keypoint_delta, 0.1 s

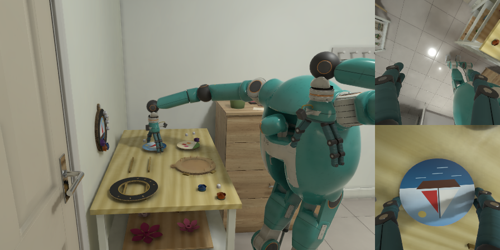R -193 603 1615, -1 100 0, 53 0 -85, 126, tips 0 -78 143, 12 77 145, -12 78 144. L 354 305 777, 1 100 0, -45 0 89, 126, tips 0 75 145, 12 -74 147, -12 -74 147. Base. Camera 619, 0 28 96, 100 0 0

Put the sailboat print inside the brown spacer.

R500494500t500502501i500497502m500498500 L500500500 B500500500
